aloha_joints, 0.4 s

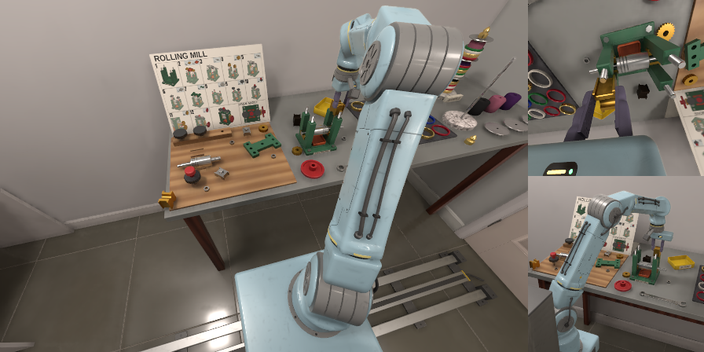R joints 29 27 6 79 -28 88 -48, 551 -226 179, -1 1 -100, 0 100 1, 29. Torso joints 374. Base. Camera 14 165 556, 61 -16 -78, -25 -97 0
[0.505, 0.480, 0.111, 1.387, -0.497, 1.527, -0.836, 0.40, 0.374, 0.000, 0.000, 0.000]

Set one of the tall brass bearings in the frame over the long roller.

[0.505, 0.488, 0.111, 1.422, -0.478, 1.471, -0.812, 0.01, 0.374, 0.000, 0.000, 0.000]
